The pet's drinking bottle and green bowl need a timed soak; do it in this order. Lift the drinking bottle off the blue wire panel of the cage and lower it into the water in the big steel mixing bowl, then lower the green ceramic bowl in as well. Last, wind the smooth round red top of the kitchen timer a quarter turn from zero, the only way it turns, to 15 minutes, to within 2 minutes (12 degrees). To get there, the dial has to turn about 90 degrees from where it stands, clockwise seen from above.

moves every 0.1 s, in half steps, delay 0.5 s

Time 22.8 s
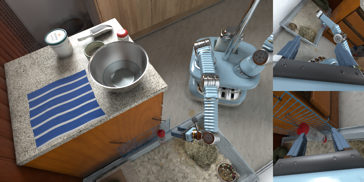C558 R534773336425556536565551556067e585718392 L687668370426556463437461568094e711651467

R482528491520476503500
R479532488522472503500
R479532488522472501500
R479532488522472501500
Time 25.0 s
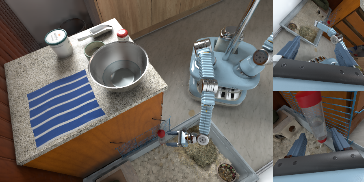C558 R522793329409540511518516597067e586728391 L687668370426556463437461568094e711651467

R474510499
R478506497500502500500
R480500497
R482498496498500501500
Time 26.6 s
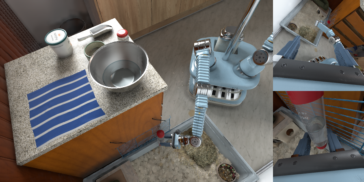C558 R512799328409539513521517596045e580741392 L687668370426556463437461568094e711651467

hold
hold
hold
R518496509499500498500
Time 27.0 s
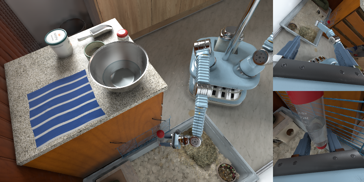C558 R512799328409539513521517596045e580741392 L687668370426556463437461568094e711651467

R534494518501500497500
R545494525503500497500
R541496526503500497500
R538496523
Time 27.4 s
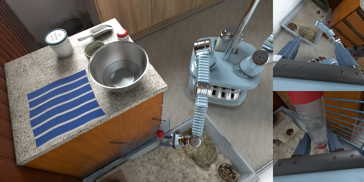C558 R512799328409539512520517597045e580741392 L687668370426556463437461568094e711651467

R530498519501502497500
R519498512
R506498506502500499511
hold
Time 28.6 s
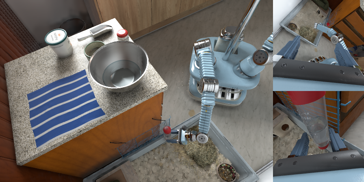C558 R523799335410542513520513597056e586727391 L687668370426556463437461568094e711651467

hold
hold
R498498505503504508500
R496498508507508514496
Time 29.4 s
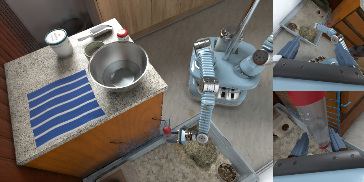C558 R523798335410541514521513597056e586726391 L687668370426556463437461568094e711651467

hold
hold
R499500504500500500460
R499500504500500500460
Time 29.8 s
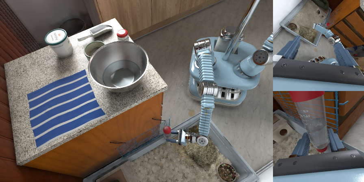C558 R522799336407530521525509596051e587738391 L687668370426556463437461568094e711651467

R499498503497500499460
R499498503497500499490
R499498503500500500490
R497498503500500500490
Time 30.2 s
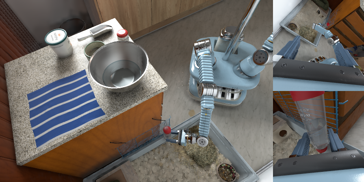C558 R522799336407529522525509596050e587739391 L687668370426556463437461568094e711651467

hold
hold
hold
hold
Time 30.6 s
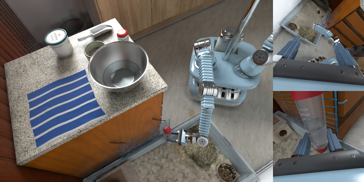C558 R522799336407529521525509596044e588738391 L687668370426556463437461568094e711651467

R505492496495500498500
R512488492492498494500
R521484493490498491500
R527486499492498488500
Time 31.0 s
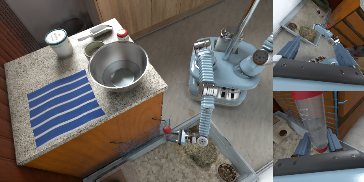C558 R522799336407529521525509596044e588738391 L687668370426556463437461568094e711651467

R532488506495500487500
R536490513501502485500
R541494520509504482500
R545494525515506476500
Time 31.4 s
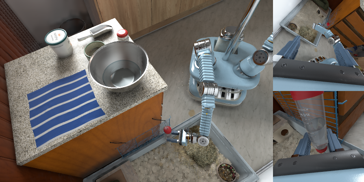C558 R524798335407533519524512596044e588734390 L687668370426556463437461568094e711651467

R543492527520506474500
R538490529522506473500
R533490533527508475500
R530488536531508479500
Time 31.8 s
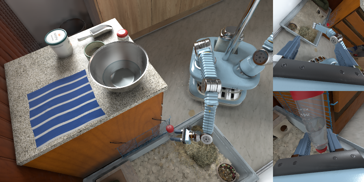C558 R532797338412542520526509596044e590725391 L687668370426556463437461568094e711651467

R523486536532508482500
R519484536533510484500
R517486536536510487500
R517484536536510487500
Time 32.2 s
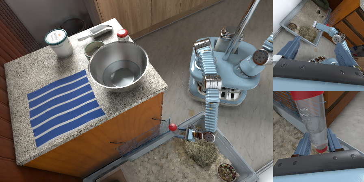C558 R539796342420553529529492595044e589719391 L687668370426556463437461568094e711651467

R514482533535510490500
R510482528533510492500
R507482521526510495500
R507482514521508493500
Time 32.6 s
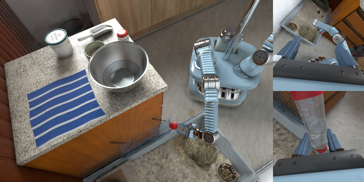C558 R544794349430554546532467589044e587720391 L687668370426556463437461568094e711651467

R507482508513502495500
R505486502507498495500
R503486497
R500490489498498501500
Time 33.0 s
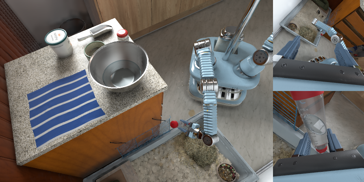C558 R546791356437546562534445576044e586727391 L687668370426556463437461568094e711651467

R503496480491494503500
R504500469482490504500
R505502460476488504500
R502504459475490507500
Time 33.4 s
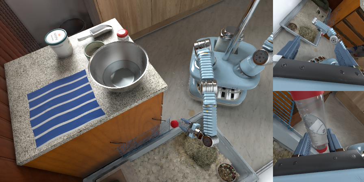C558 R548788356440544567533437571044e587730391 L687668370426556463437461568094e711651467

R501502472481494507500
R500500489
hold
hold
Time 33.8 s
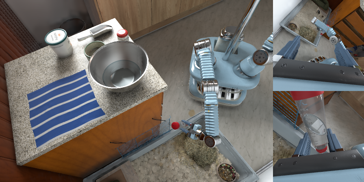C558 R549788351435548559530446578044e589730390 L687668370426556463437461568094e711651467

hold
R500490500 L499492503
R500482500e496488499 L499482503e499486498
R500470500e496476499 L501470502e499472498
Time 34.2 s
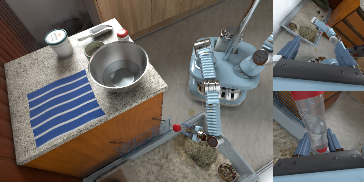C558 R549789347432551553530453583044e590729390 L687668370426556463437461568094e711651467

R501460502e498466501 L501460502e499460498
R501452502e500458500 L501454502e501458497
R501444502e500450500 L499444503e501456497
R499444503e500450500 L499444503e501456497
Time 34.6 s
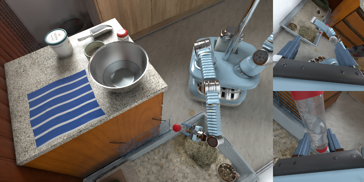C558 R549788347432551553530453583044e590728390 L687666370426556463437461568094e711650467

R499450503e500456500 L499450503e501456497
R500454500e500460500 L498456501e501456497
R500452500e500460500 L498454501e501456497
R500452500e500458500 L499452503e499456498
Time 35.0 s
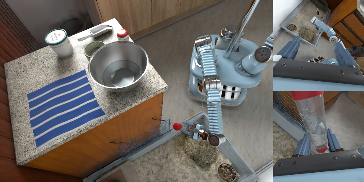C558 R549780347432551553530453583044e589722390 L687659370426556463437461568094e711644467

R501454502e500460500 L501454502e499456498
R501452502e500458500 L501452502e499456498
R499454503e500460500 L501454502e502456499
R498452501e500458500 L499452503e502456499
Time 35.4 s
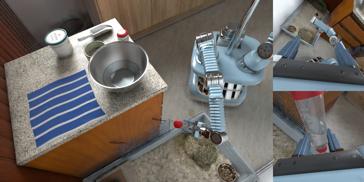C558 R549769347432551553530453583044e589710390 L687648370426556463437461568094e711633467

R500450500e502458499 L499452503e501454497
R501450502e502456499 L499452503e499454498
R501450502e500456500 L499452503e499454498
R501452502e500458500 L499452503e499456498
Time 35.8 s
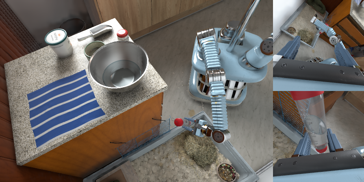C558 R549761347432551553530453583044e589703390 L687640370426556463437461568094e711627467

R500454500e500460500 L499454503e501456497
R501454502e500460500 L501454502e501456497
R499454503e500460500 L501454502e501456497
R499454503e500460500 L499454503e501456497
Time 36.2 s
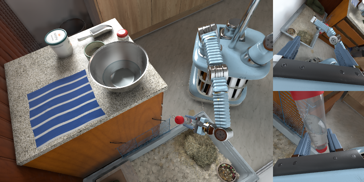C558 R549751347432551553530453583044e589692390 L687630370426556463437461568094e711615467

R500454500e502462499 L498456501e499456498
R500456500e502464499 L499458503e499456498
R501464502e502468499 L499464503e500456500
R499474503e500478500 L499472503e501464502
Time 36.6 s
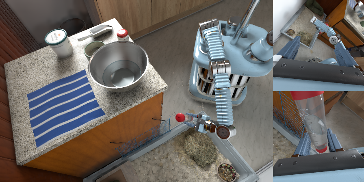C558 R549742347432551553530453583044e589683390 L687621370426556463437461568094e711606467

R499484503
hold
hold
L501494502
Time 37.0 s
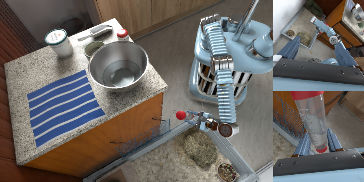C558 R549735347432551553530453583044e589677390 L687614370426556463437461568094e711600467

hold
hold
R503470508491500503500 L499496503
R505442515480502505500
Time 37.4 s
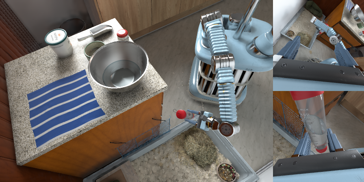C558 R549733347432551553530453583044e589673390 L687612370426556463437461568094e711595468

R508410523471502508500
R508396529465504510500
R509386531462504511500
R507384532459506510500
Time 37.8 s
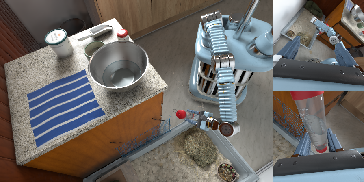C558 R549732347432551552530455584044e589670391 L687612370426556463437461568094e711595467

R509382531459506510500
R508382529462506511500
R508382529462504511500
R506382530460504512500
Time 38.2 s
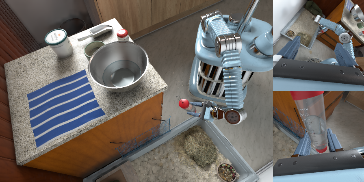C558 R550713352429557541534477591044e588641399 L687612370426556463437461568094e711595467

R506384530460504512500
R504384528462506511500
R497388527461506510500
R490392525461506510500
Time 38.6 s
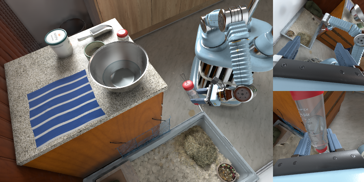C558 R552693357426561528537503593044e588623410 L687612370426556463437461568094e711595467

R480396522460506508500
R472400518462506505500
R463406515461506503500
R453412512460506501500
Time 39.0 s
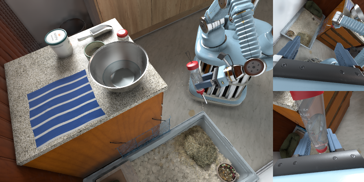C558 R553670363422561513538531587044e587607427 L687612370426556463437461568094e711595467

R444418509460506499500
R434422506459508498500
R427430503458508496500
R417434500460508495500
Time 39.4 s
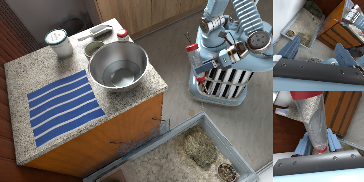C558 R549650367419559499540556573044e583599443 L687612370426556463437461568094e711595467

R410440498459506493500
R403442496459506491500
R400446493461506491500
R397448492461506491500
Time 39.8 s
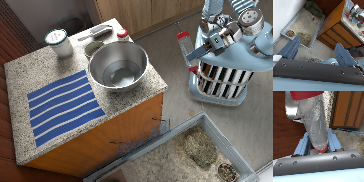C558 R535633368420558485545575549044e575596457 L687612370426556463437461568094e711595467

R397448490461506491500
R397448492460506489500
R395448492460506489500
R395448492461506491500
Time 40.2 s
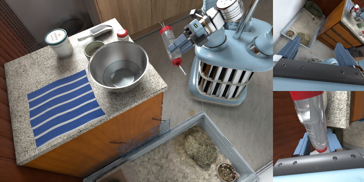C558 R516622367423557473552582525044e570596462 L687612370426556463437461568094e711595467

R395446490461506491500
R397450490461506491500
R403460490460506489500
R413474488463508485500
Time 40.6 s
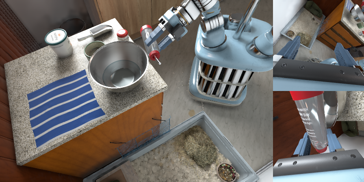C558 R495612365426554461559581500044e567597461 L687612370426556463437461568094e711595467

R424496484466510480500
R440518479468512475500
R454540478473512471500
R467556480477512470500
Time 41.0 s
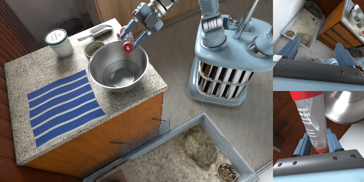C558 R476604363427549452564574478044e563600455 L687612370426556463437461568094e711595467

R476566479479512469500
R480568479480514469500
R483564481484512472500
R486560484489508476500
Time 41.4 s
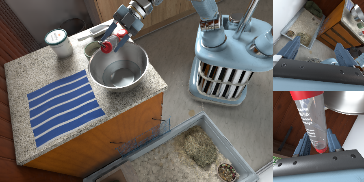C558 R460606359431548445572553455044e552610444 L687612370426556463437461568094e711595467

R490552489495506480500
R494548494503504484500
R496542495507502489500
R497536497507500491500
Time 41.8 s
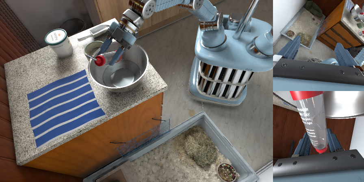C558 R456619355437554444576532444044e548615440 L687612370426556463437461568094e711595467

R499522498506500494500
hold
hold
hold
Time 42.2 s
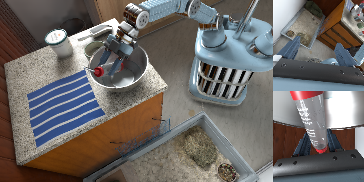C558 R453631353442561446578521441044e543622435 L687612370426556463437461568094e711595467

hold
hold
hold
R505494502
